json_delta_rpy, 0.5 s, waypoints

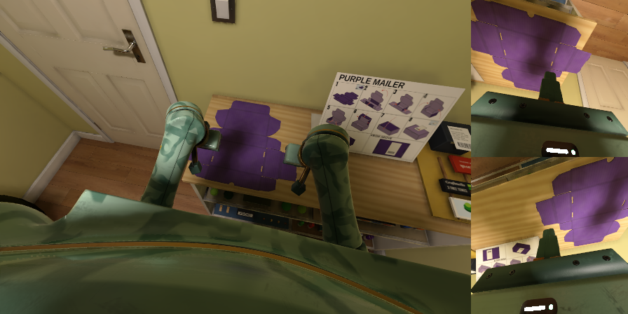R 377 -118 205, 33 -1 -94, 2 100 0, 0. L 378 166 204, 34 -1 -94, 0 100 0, 0. Base. Camera 89 14 709, 47 10 -88, 21 -98 0

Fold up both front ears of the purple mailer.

{"right": {"position": {"x": 0.0, "y": -0.3, "z": -119.1}}, "left": {"position": {"x": 0.2, "y": 0.4, "z": -118.6}}, "base": {"forward": 0.0, "left": 0.1, "turn_left": 0.0}}
